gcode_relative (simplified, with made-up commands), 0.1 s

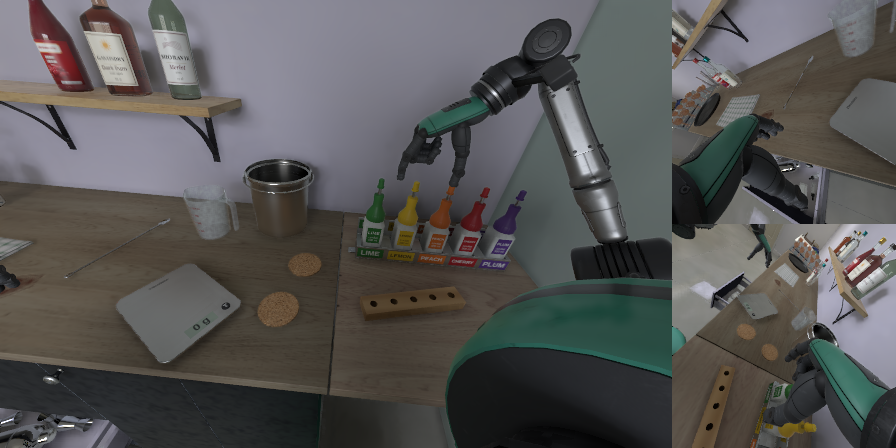R 354 -439 313, 0 0 -100, 71 71 0, 55, tips 15 -1 124, 15 94 125, 7 43 74, -10 40 66, -22 39 60. L 572 207 153, 0 0 -100, -100 0 0, 96, tips 15 12 123, 21 -106 124, 4 -106 125, -13 -107 122, -28 -104 102. Base. Head -36 29. Camera 121 -53 475, 66 -51 -56, -58 -81 6

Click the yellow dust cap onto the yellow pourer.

M2
